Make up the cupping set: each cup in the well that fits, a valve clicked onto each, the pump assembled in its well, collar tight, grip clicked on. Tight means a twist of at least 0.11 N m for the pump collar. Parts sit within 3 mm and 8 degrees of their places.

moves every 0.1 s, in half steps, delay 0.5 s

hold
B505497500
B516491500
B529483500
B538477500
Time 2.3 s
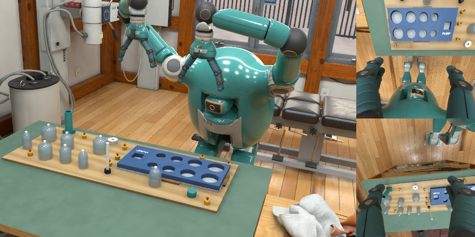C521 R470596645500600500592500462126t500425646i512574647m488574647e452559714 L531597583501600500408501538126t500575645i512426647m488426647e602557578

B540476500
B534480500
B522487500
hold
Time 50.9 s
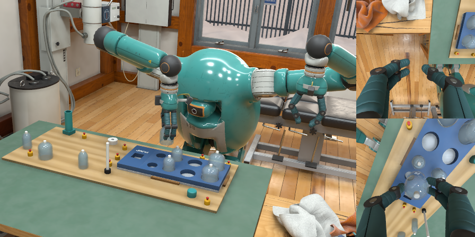C521 R509638569501600500526500403042t500471645i512529646m488530646e449570612 L613612545501600500408501538024t500521646i512480647m488480647e665585589

R518554497
R504534499
R498516500
hold
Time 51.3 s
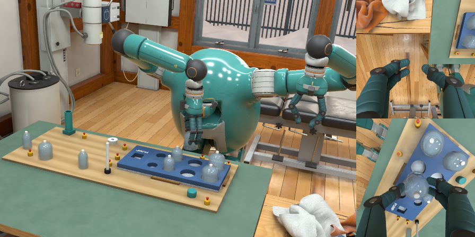C521 R528643565501600500526500403042t500471645i512529646m488530646e464572602 L613612545501600500408501538024t500521646i512480647m488480647e665585589

hold
hold
R500504502
R500510502502500500500
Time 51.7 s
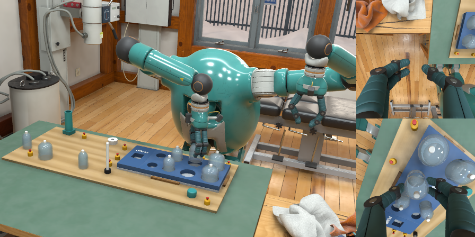C521 R530651565501600500526500403042t500471645i512529646m488530646e466576600 L613612545501600500408501538024t500521646i512480647m488480647e665585589

R500518500
R500522500
R500524500
R500522502
R500514500
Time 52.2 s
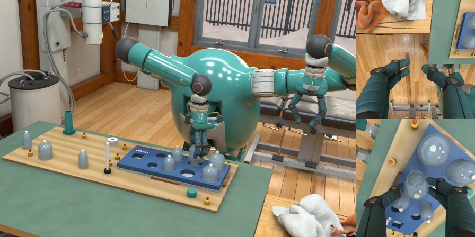C521 R530652565501600500526500403042t500471645i512529646m488530646e466577600 L613612545501600500408501538024t500521646i512480647m488480647e665585589

R500504500
hold
hold
Rt500507499i500495499m500495499
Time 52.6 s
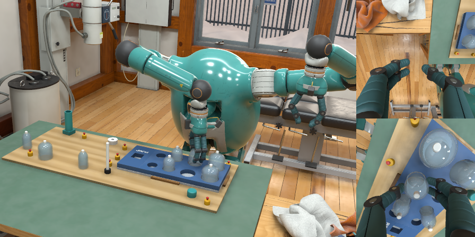C521 R530657565501600501526500403042t500471645i512529646m488530646e466579599 L613612545501600500408501538024t500521646i512480647m488480647e665585589

Rt500501500i500499500m500499500
Rt500499500i500502500m500502500
Rt500497500i500503500m500503500
Rt500496500i500504500m500504500
Rt500493500i500506500m500506500
Rt500495500i500504500m500504500
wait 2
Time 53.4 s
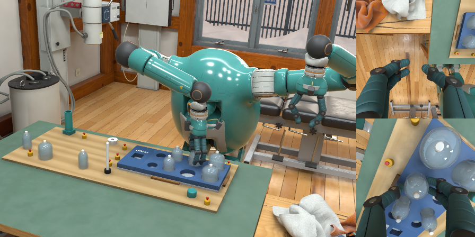C521 R530658565501600501526500403046t500469646i512531647m488532647e466580599 L613612545501600500408501538024t500521646i512480647m488480647e665585589

hold
R498486500
R494462499
R474444500e479468520
R443440501e454466532
R419450503e437474538
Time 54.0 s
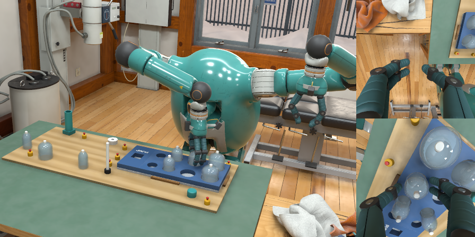C521 R530658565501600501526500403056t500463646i512536647m488536647e466580599 L613612545501600500408501538024t500521646i512480647m488480647e665585589

R403468503e426488542
R395486503e422498545
R391498503e424506547
R391504505e429512548
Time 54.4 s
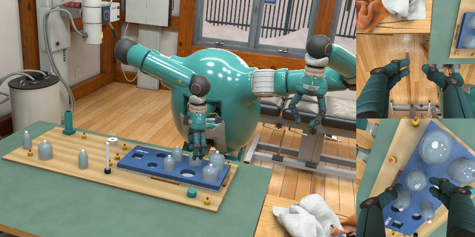C521 R526649565501600500526500403056t500463646i512536647m488536647e461574603 L613612545501600500408501538024t500521646i512480647m488480647e665585589

R391506505e433512551
R393506503e441512550
R393504503e447514549
R393504503e451514550
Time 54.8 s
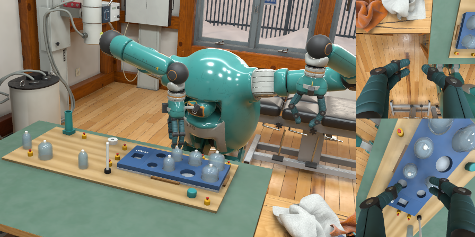C521 R508643565502600500526500403056t500463646i512536647m488537647e448572610 L613612545501600500408501538024t500521646i512480647m488480647e665585589

R393506505e457514549
R391506505e461514549
R391506503e467514544
R393504503e472514539
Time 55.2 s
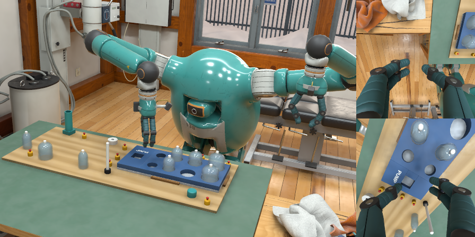C521 R481644567502600500526500403056t500463646i512536647m488537647e431576624 L613612545501600500408501538024t500521646i512480647m488480647e665585589

R393504505e475514536
R393506505500500502500e481512531
R391506505
R393506505
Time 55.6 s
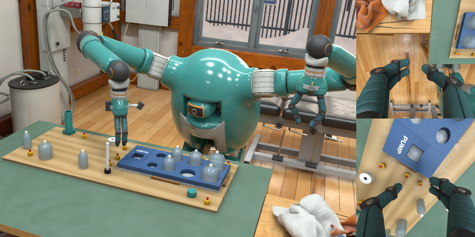C521 R458645568502600500526499403056t500463646i512536647m488537647e422579635 L613612545501600500408501538024t500521646i512480647m488480647e665585589

R393506503
R393504503
R395504505e496510503
R412504504e501504492
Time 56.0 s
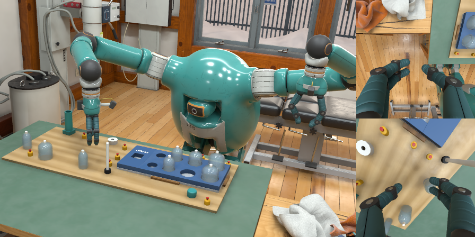C521 R434646569502600500526499403056t500463646i512536647m488537647e417582642 L613612545501600500408501538024t500521646i512480647m488480647e665585589

R436502502e501506492
R462502500
R484502501
hold
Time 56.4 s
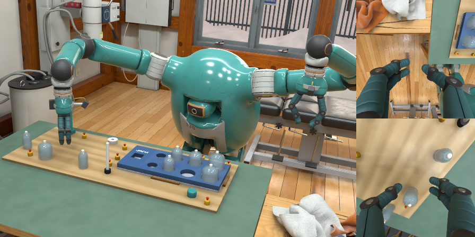C521 R411647570502600499526499403056t500463646i512536647m488537647e416586644 L613612545501600500408501538024t500521646i512480647m488480647e665585589

hold
R500512498
R500528498
R500542498
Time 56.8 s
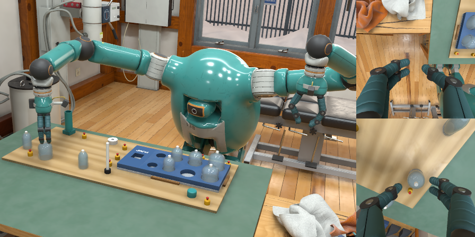C521 R398648570502600499526499403056t500463646i512536647m488537647e416587643 L613612545501600500408501538024t500521646i512480647m488480647e665585589

R500548500
R500540500
R500526500
R500512500
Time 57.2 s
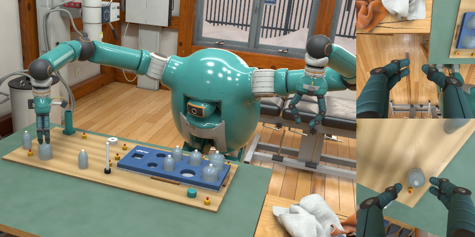C521 R398650570501600499526499403056t500463646i512536647m488537647e416588642 L613612545501600500408501538024t500521646i512480647m488480647e665585589

hold
hold
Rt500504500i500496500m500496500
Rt500511500i500489500m500489500
